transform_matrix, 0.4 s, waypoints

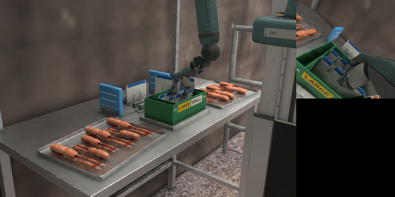R 62 -416 101, -1 -6 -100, -1 -100 6, 15, tips 15 32 124, 24 61 125, 7 61 125. Base. Camera 1139 326 522, -72 -62 -32, -65 76 0
matrix: 1.000 -0.015 -0.013 0.062 -0.016 -0.998 -0.058 -0.416 -0.012 0.058 -0.998 0.101; gripper: 0.015; thumb: 0.015 0.032 0.124; index: 0.024 0.061 0.125; middle: 0.007 0.061 0.125
base: 0.000 0.000 0.000

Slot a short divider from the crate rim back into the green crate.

matrix: 1.000 -0.015 -0.013 0.062 -0.016 -0.998 -0.058 -0.414 -0.012 0.058 -0.998 0.149; thumb: 0.015 0.031 0.124; index: 0.024 0.062 0.125
base: 0.000 0.000 0.001
